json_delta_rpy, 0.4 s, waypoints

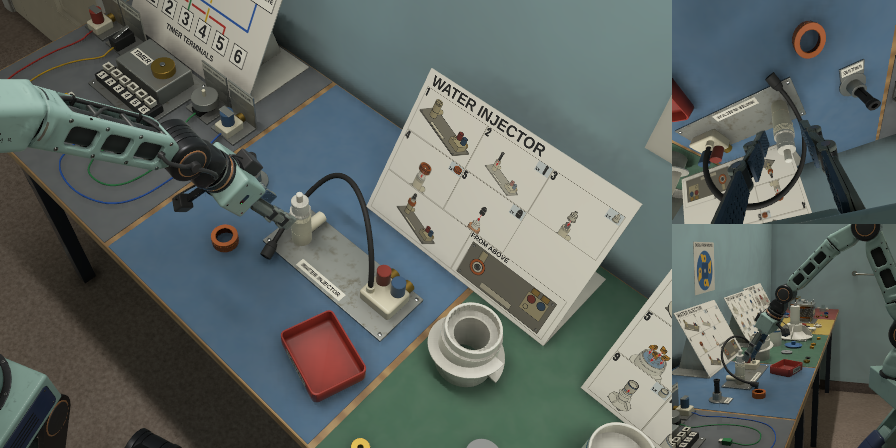R 505 -292 133, 43 -26 -87, 55 84 1, 51. Base. Camera -175 -672 1149, 55 21 -81, 37 -93 0

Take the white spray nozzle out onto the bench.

{"arm": {"position": {"x": 30.9, "y": -25.2, "z": -10.1}, "rotation": {"roll": -0.7, "pitch": -0.9, "yaw": 0.0}}, "base": {"forward": 0.2, "left": -0.1, "turn_left": 0.0}}
